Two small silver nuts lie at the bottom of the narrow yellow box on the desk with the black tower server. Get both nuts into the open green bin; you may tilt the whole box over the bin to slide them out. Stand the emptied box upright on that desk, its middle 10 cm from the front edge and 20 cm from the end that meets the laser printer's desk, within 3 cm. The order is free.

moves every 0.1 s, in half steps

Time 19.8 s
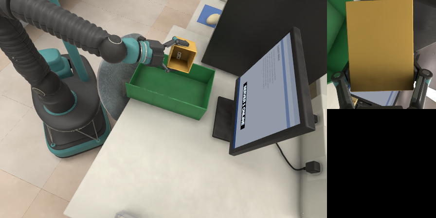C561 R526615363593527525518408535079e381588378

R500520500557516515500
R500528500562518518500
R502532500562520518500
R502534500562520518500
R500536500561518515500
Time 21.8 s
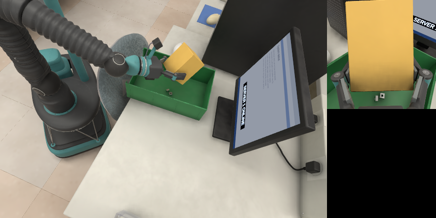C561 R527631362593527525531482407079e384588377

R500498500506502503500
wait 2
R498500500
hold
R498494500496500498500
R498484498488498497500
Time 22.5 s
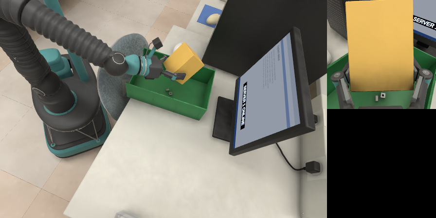C561 R526630362593528525530481407079e384588377

R495466491474496495500
R488450478457496493500
R478442461445494491500
R468448444436492492500
R462458431432490494500
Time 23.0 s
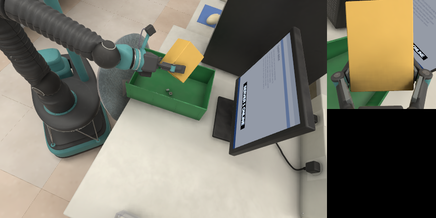C561 R521618353594531517533440427079e379588379

R459468425430490494500
R455480422432490496500
R455488420432488498500
R455494420432488500500
R455500418432488500500
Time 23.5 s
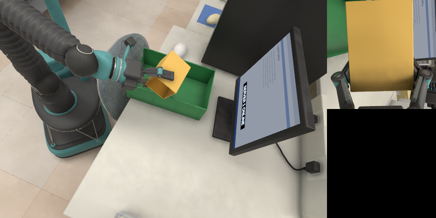C561 R509614332593536506536409481079e375588381

R453504418431486502500
R453510418433486504500
R455514420433486506500
R457520420433486508500
R455524420432484510500
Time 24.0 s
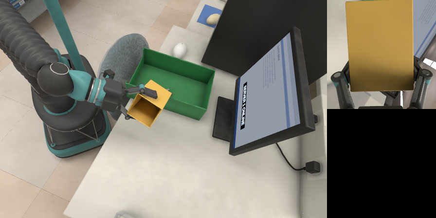C561 R497617310592540495538418542079e376588382

R455528422432484510500
R457532424434482512500
R459538425434482514500
R460544427434482516500
R462550431434480516500
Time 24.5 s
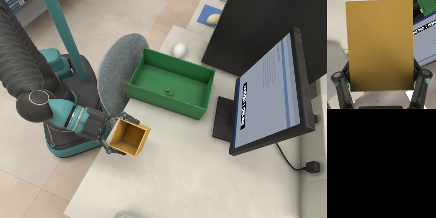C561 R486627290588544484534463587079e379588378

R465558437440482517500
R470566448446484516500
R476562463460486513500
R485556474479494508500
R492542485492498503500
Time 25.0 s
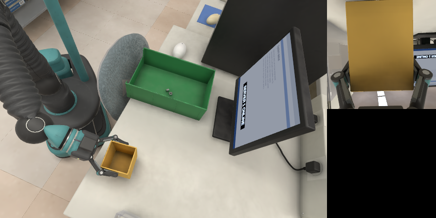C561 R480642279586547478525499597079e382588372

R497532494
R498522498
R498514500
R498508500
R500504500
hold
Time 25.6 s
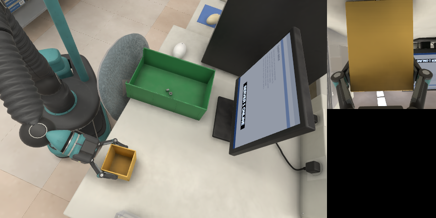C561 R479647279586547478525500597079e383588370

hold
R500500500
hold
hold
hold
R500500500500500500517
R500502500
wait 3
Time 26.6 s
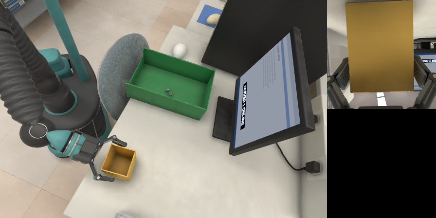C561 R479647279586547478525500597096e383589370

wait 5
R498498500
R494494501
R485488504
R471480509
R458470511
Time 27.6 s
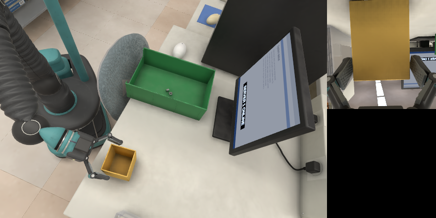C561 R475644280586547478525500597096e382588373

R450458512
R446446516
R448438514
R454438513
R463444510
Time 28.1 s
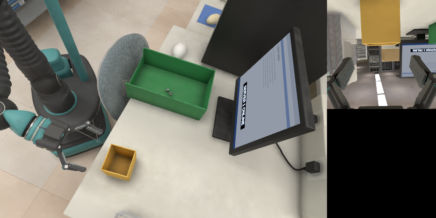C561 R462629283586547478525500597096e376588384

R471452507
R481466504
R490480503
hold
hold
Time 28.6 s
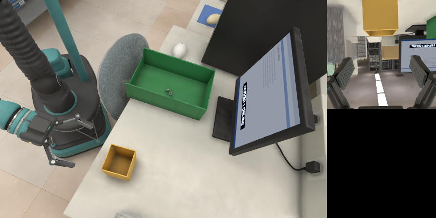C561 R458623284586547478525500597096e375588387

R500500500
hold
hold
hold
hold
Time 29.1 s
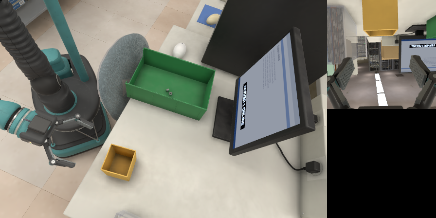C561 R458623284586547478525500597096e375588387

hold
hold
hold
hold
hold
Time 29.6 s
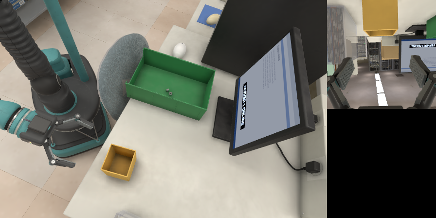C561 R458623284586547478525500597096e375588387

done
